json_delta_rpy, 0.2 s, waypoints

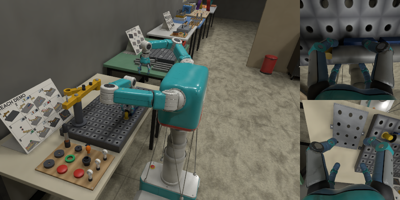R 395 -315 180, 0 1 -100, 54 84 1, 80, tips 0 -47 123, 47 0 123, 0 47 123, -47 0 123. L 359 67 48, -1 -4 -100, 70 -71 2, 72, tips 0 43 123, 43 0 123, 0 -42 123, -42 0 123. Base. Camera -127 1242 868, 24 -83 -50, -94 -32 7

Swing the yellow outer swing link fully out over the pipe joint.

{"right": {"position": {"x": 0.1, "y": 0.2, "z": 0.7}, "rotation": {"roll": 0.2, "pitch": 0.0, "yaw": 0.0}, "index": {"index_x": 1.4, "index_y": 0.0, "index_z": -0.2}, "middle": {"middle_x": 0.0, "middle_y": -0.1, "middle_z": 0.0}, "ring": {"ring_x": -0.2, "ring_y": 0.0, "ring_z": 0.0}}, "left": {"position": {"x": 0.3, "y": -0.7, "z": -0.8}, "grip": 0.65, "thumb": {"thumb_x": 0.0, "thumb_y": 4.7, "thumb_z": -0.1}, "index": {"index_x": 4.4, "index_y": 0.0, "index_z": 0.0}, "middle": {"middle_x": 0.0, "middle_y": -6.3, "middle_z": -0.2}, "ring": {"ring_x": -5.9, "ring_y": 0.0, "ring_z": -0.2}}, "base": {"forward": -0.1, "left": 0.0, "turn_left": 0.0}}
